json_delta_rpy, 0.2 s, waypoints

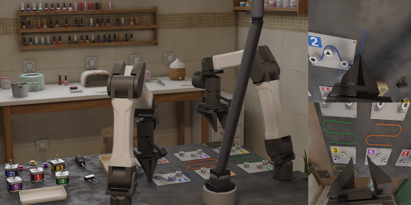R 354 -244 919, -1 0 -100, -10 99 0, 40. L 246 114 814, -2 1 -100, 17 99 0, 2. Camera -1192 821 1405, 87 -44 -20, -45 -89 -2

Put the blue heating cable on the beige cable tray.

{"right": {"position": {"x": 0.4, "y": 1.0, "z": 0.0}}, "left": {"position": {"x": 4.3, "y": -13.4, "z": 70.0}, "rotation": {"roll": -5.3, "pitch": -5.0, "yaw": 4.0}, "grip": 0.02}}
